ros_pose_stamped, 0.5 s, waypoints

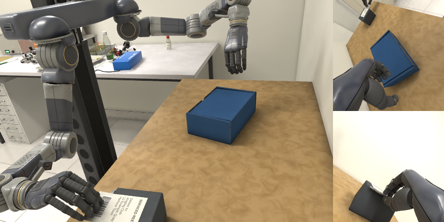R 435 -520 840, 83 17 -52, 51 11 85, 0, tips 15 41 124, 21 54 125, 4 55 126, -13 52 122, -28 51 109. L 575 136 923, 14 22 -97, 7 97 23, 48, tips 15 -15 125, 21 -78 126, 4 -78 126, -12 -78 122, -27 -81 110. Base. Camera 788 -777 1246, -45 77 -46, 89 44 -12
right_pose: {position: {x: 0.4352, y: -0.5205, z: 0.8402}, orientation: {x: 0.551, y: 0.677, z: 0.375, w: 0.311}}
right_gripper: {position: 0.0000}
right_thumb: {thumb_x: 0.0149, thumb_y: 0.0408, thumb_z: 0.1240}
right_index: {index_x: 0.0205, index_y: 0.0543, index_z: 0.1253}
right_middle: {middle_x: 0.0042, middle_y: 0.0550, middle_z: 0.1262}
right_ring: {ring_x: -0.0128, ring_y: 0.0524, ring_z: 0.1225}
right_little: {little_x: -0.0277, little_y: 0.0507, little_z: 0.1094}
left_pose: {position: {x: 0.5747, y: 0.1358, z: 0.9235}, orientation: {x: 0.045, y: 0.990, z: 0.113, w: 0.067}}
left_gripper: {position: 0.0477}
left_thumb: {thumb_x: 0.0153, thumb_y: -0.0152, thumb_z: 0.1245}
left_index: {index_x: 0.0209, index_y: -0.0780, index_z: 0.1256}
left_middle: {middle_x: 0.0042, middle_y: -0.0778, middle_z: 0.1257}
left_ring: {ring_x: -0.0122, ring_y: -0.0782, ring_z: 0.1218}
left_little: {little_x: -0.0271, little_y: -0.0806, little_z: 0.1095}
base: {forward: 0.0000, left: 0.0000, turn_left: 0.000}

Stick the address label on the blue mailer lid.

right_pose: {position: {x: 0.4268, y: -0.5221, z: 0.8431}, orientation: {x: 0.553, y: 0.678, z: 0.375, w: 0.306}}
right_thumb: {thumb_x: 0.0160, thumb_y: 0.0530, thumb_z: 0.1189}
right_index: {index_x: 0.0201, index_y: 0.0472, index_z: 0.1226}
right_middle: {middle_x: 0.0042, middle_y: 0.0489, middle_z: 0.1231}
right_ring: {ring_x: -0.0119, ring_y: 0.0478, ring_z: 0.1205}
right_little: {little_x: -0.0276, little_y: 0.0505, little_z: 0.1094}
left_pose: {position: {x: 0.5754, y: 0.1352, z: 0.9232}, orientation: {x: 0.045, y: 0.990, z: 0.113, w: 0.066}}
left_thumb: {thumb_x: 0.0156, thumb_y: -0.0155, thumb_z: 0.1245}
left_index: {index_x: 0.0209, index_y: -0.0782, index_z: 0.1256}
left_middle: {middle_x: 0.0038, middle_y: -0.0776, middle_z: 0.1257}
left_ring: {ring_x: -0.0122, ring_y: -0.0785, ring_z: 0.1218}
left_little: {little_x: -0.0271, little_y: -0.0808, little_z: 0.1095}
base: {forward: 0.0001, left: 0.0000, turn_left: 0.001}
